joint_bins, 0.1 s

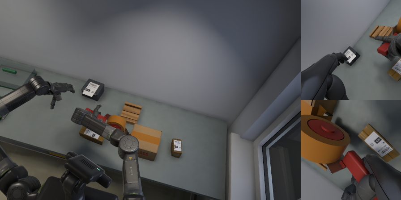R joints 92 -16 -92 58 48 -89 -102, 609 117 173, 96 -14 -22, -24 -13 -96, 0, tips 7 16 123, 14 29 75, 4 31 75, -9 27 72, -19 28 70. L joints 128 61 -111 96 98 -61 14, 541 311 275, 0 0 -100, -94 35 0, 96, tips 15 27 115, 21 -121 115, 4 -121 116, -13 -121 112, -28 -117 93. Torso joints 244. Base. Camera -202 -169 1387, 63 2 -77, 22 -96 16

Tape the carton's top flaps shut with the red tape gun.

130 128 131 128 129 128 129 0 128 128 128 128 128 128 128 128 128 128 128 128 128 128 128 128 128 128 128 128 128 128 255 128 128 128 128 128 128 128 128 128 128 128 128 128 128 128 128 128 128 128
